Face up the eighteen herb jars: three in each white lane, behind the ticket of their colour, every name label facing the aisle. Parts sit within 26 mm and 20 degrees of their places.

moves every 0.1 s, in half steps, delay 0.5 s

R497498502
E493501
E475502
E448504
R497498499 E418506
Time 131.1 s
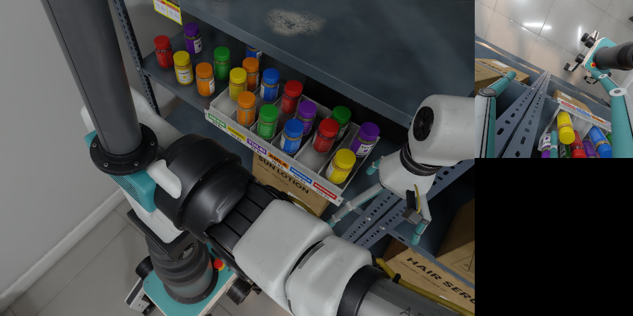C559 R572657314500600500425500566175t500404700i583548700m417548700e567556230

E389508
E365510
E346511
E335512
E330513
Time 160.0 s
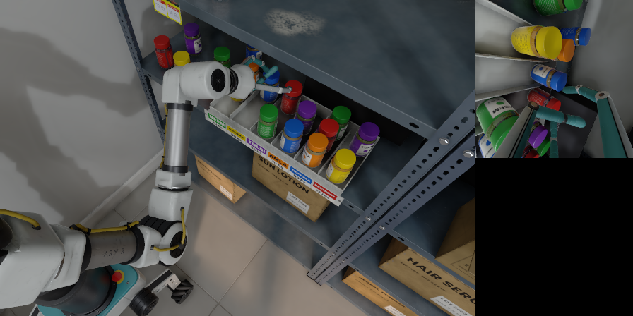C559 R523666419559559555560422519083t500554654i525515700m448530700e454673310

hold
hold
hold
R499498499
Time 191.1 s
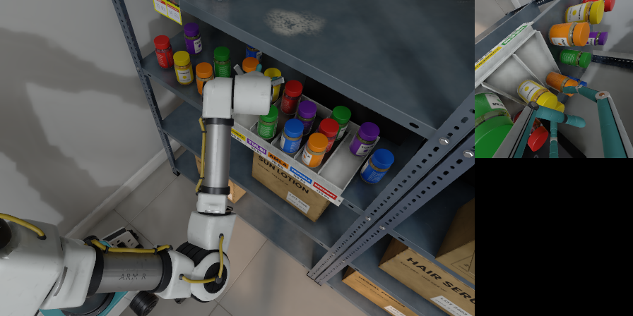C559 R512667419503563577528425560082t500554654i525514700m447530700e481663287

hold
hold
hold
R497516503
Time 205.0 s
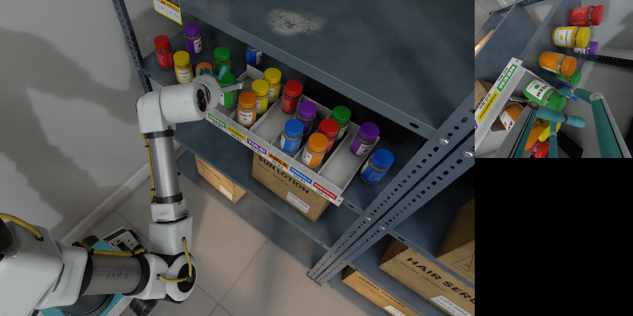C559 R493669420514560579536423552065t500554654i516509700m461521700e469673286

R528512531500484500500
R512508517
R502506507501496499500
hold
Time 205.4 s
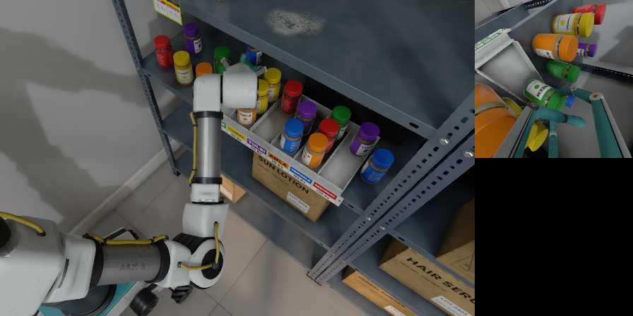C559 R505670432495559581522422558065t500554654i516509700m461521700e481662293

hold
hold
hold
hold
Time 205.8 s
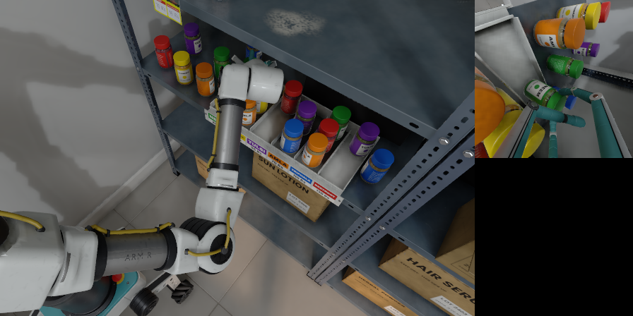C559 R509673436489559580518422560065t500554654i516509700m461521700e484658297

hold
hold
hold
Ri506503500m489506500
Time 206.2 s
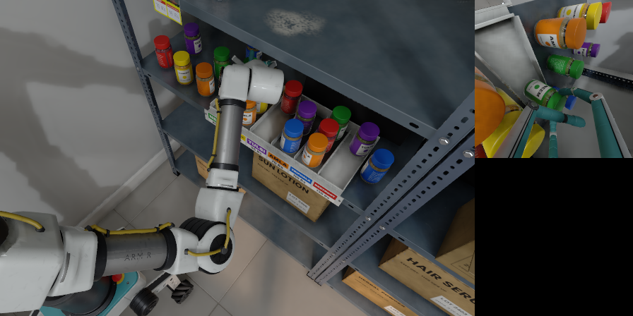C559 R509673436489558580518422559065t500554654i516509700m461521700e484658297

Ri505503499
Rm489506500
R496498499i507504500m489506500
Ri505503500m495504500
Ri503502500m499502500
R499498499
hold
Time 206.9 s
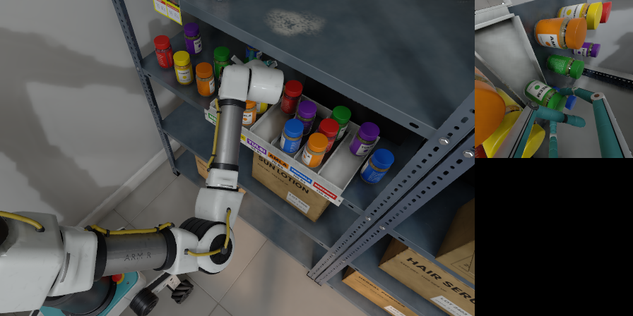C559 R509673436489558580518422559075t500554654i520511700m452526700e484658297

Rm501500500
hold
hold
R499482486
R507466469500502500500
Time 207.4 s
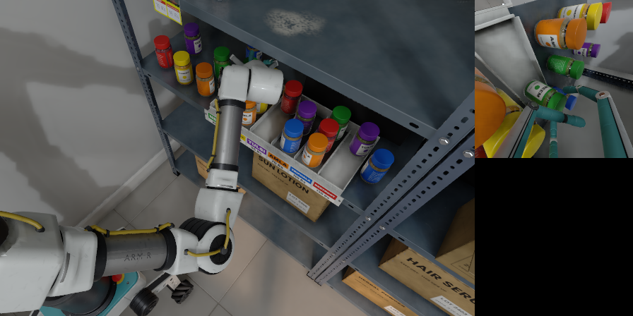C559 R509673436489558580518422559083t500554654i525514699m447530700e484658296

R528458449503502500500
R551462436504500501500
R574476426504498501500
R589484422504496501500
R595496421503494500500
R593500426503492500500
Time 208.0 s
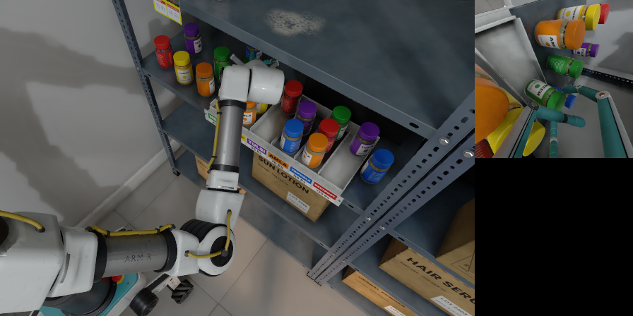C559 R510670433489558580518422559083t500554654i525514699m447530700e485657293

R581502439501492501500
R566500452500494500500
R539498473500496500500
R517498488
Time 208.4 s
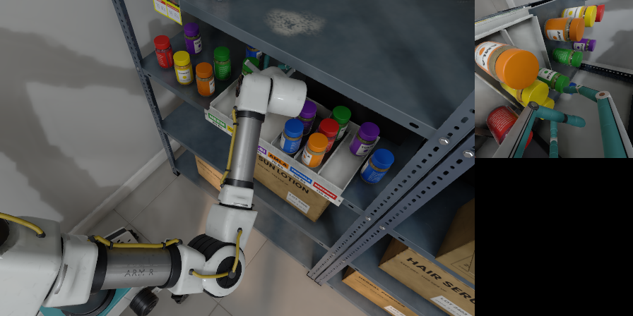C559 R523666421488556582518420557083t500554654i525514699m447530700e491654283

hold
hold
hold
R499514504499500499500
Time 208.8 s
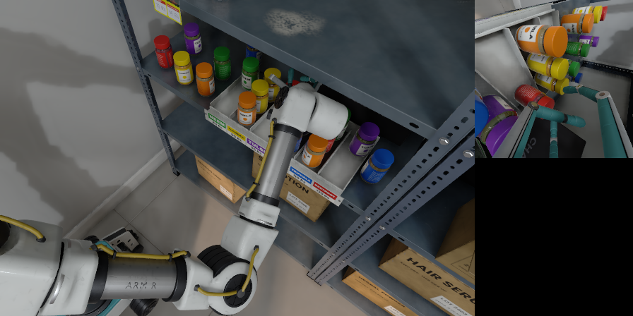C559 R536667410485555582516420557083t500554654i525514699m447530700e495649278

R503530508
R505536510499498499500
R503528506
R500514503
hold
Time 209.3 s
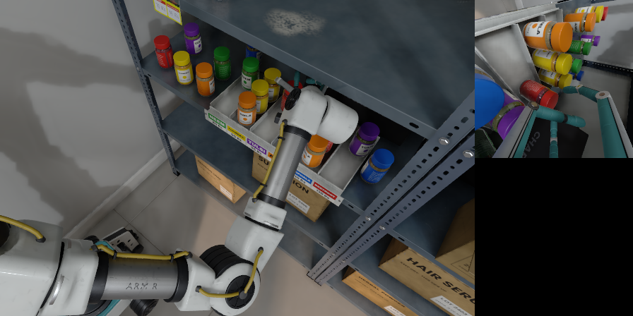C559 R538667409484555582515420557083t500554654i525514699m447530700e495649279

hold
hold
hold
hold
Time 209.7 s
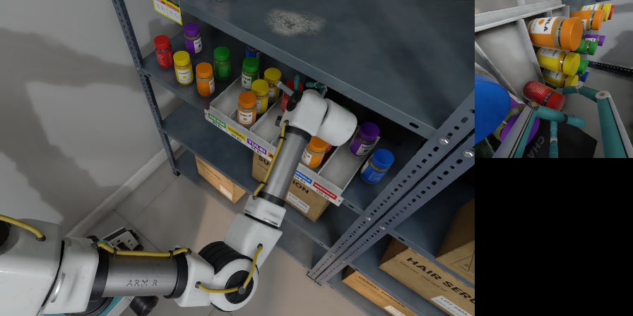C559 R539673411484556581515420558083t500554654i525514699m447530700e494650281

hold
R499494499
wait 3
Ri494497500m510495500
Ri494497501m511494500
Ri494497501m511494500
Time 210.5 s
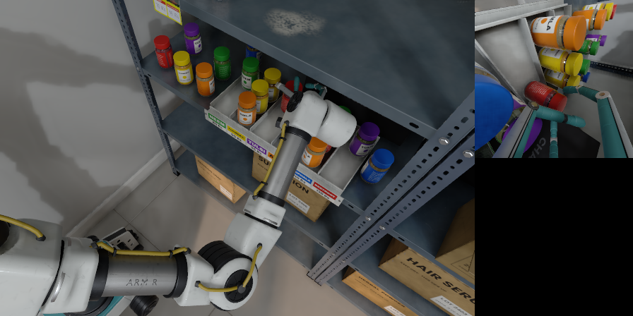C559 R539673411484556581515420558083t500554654i525514699m447530700e494650281

Ri494496500m510494500
Ri494496499m510494500
Ri494497499m511494499
Ri491496498m511494499
Ri489498498m511494499
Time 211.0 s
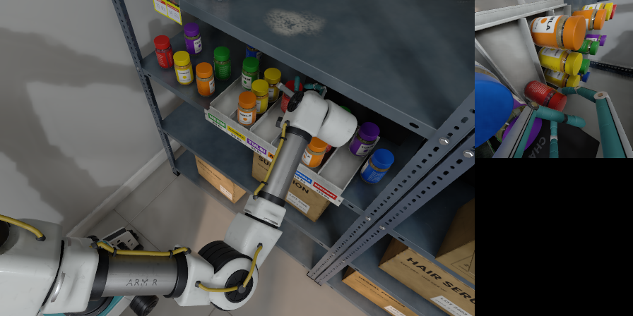C559 R539673411484556581515420558072t500554654i520512700m456525700e494650281

Ri488499497
Ri486500496m511495498
Ri485501496
Rm512496498
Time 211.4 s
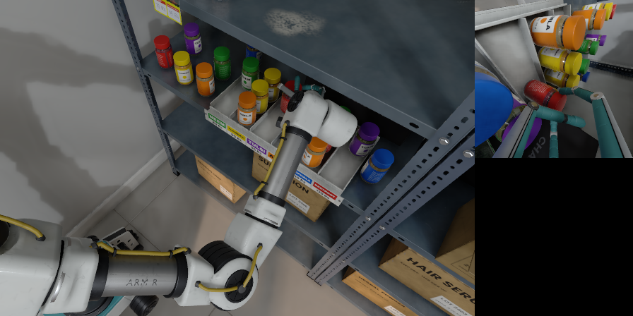C559 R539673411484556581515420558066t500554654i518509700m462522700e494650281

hold
R497496500
R497488500
R497478500
R497478500
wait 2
R497494500
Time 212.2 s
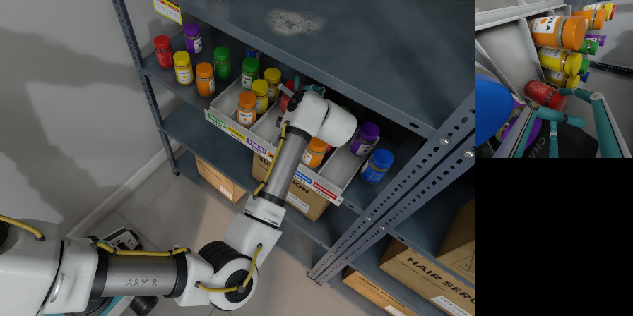C559 R539673411484556581514420558065t500554654i517509700m461522700e494650281

hold
hold
hold
R485492486500506500500
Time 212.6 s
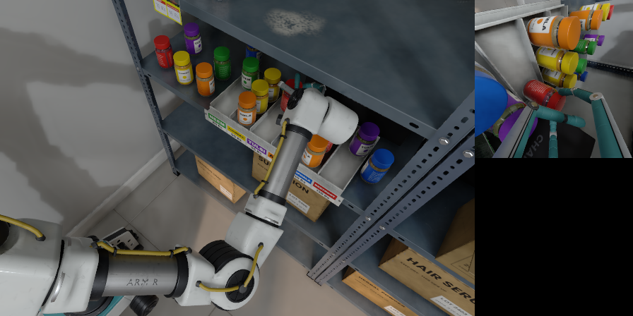C559 R539671411484556581515420558065t500554654i516509700m460521700e495649281

R472486471500512500500
R456480454499520499500
R444474446501526499500
R434474439501532499500
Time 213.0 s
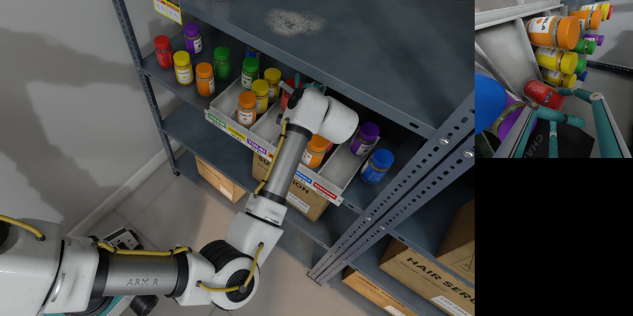C559 R539670411484556581515420558065t500554654i516509700m460521700e495649281

R424472435500536500500
R418470435500540500500
R413470438500544500500e437552444
R409472445500546500500e425564472
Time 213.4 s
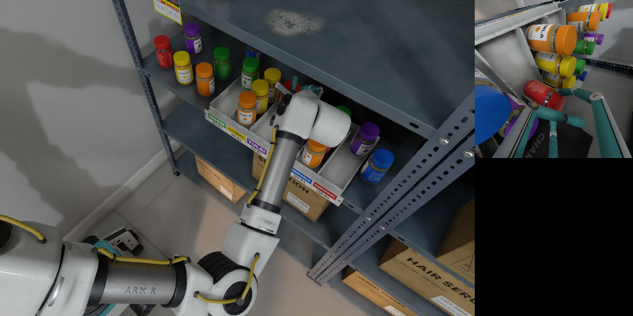C559 R535669406490557582519420557065t500554654i516509700m460521700e492653270

R408472453500550500500
R405476467501552499500
R405480482501554499500
R402484502500556500500
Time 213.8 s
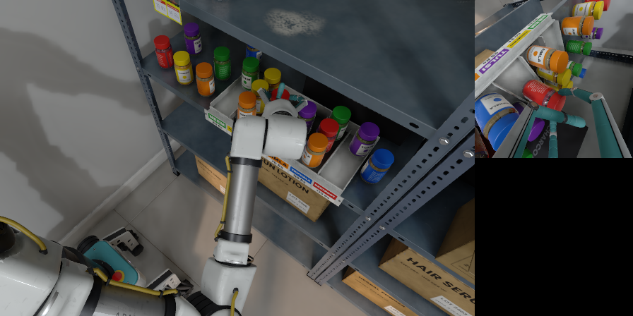C559 R524664395509557582531420552065t500554654i516509700m460521700e483660256

R405486521500558500500
R408492540500558500500
R414494557500556500500
R426498574500556500500e421504659
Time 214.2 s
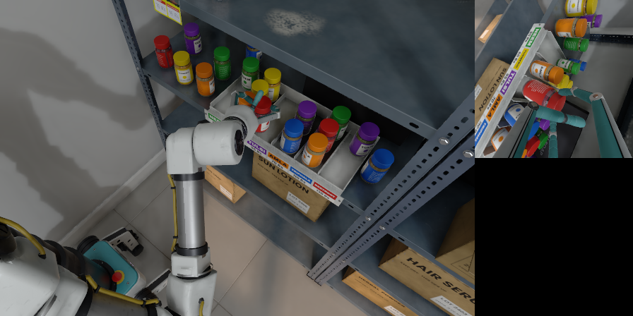C559 R509660387533556576545420540065t500554654i516509700m460521700e469673260

R438502587500554500500e428488657
R456508598499554499500
R471512602500550497500e423466642
R488516601500548497500e420458628
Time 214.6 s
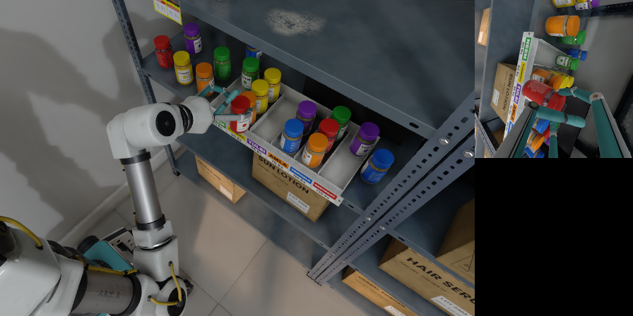C559 R495659389556557561556420523065t500554654i516509700m460521700e453681285

R499524595501544499500
R510532580500540500500
R517538562500534500500
R517540538500528500500e500466550
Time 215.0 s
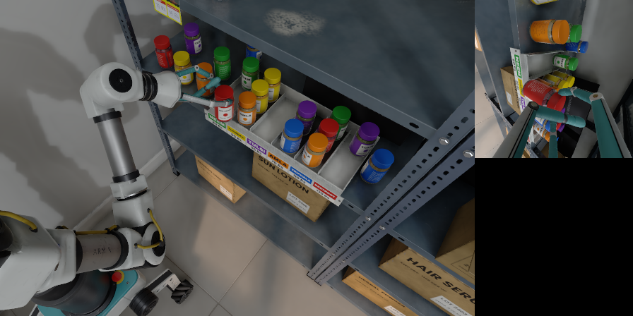C559 R487660403573557539561421503065t500554654i516508700m460521700e440678312

R512538519501522499500e505476530
R504530504501516499500e506488514
R498520496
R494508495500504500500
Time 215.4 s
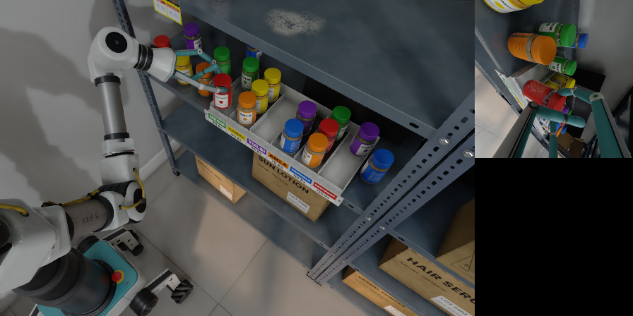C559 R488665418581556518559420487065t500554654i516509700m460521700e431669329

hold
hold
R499498499
hold
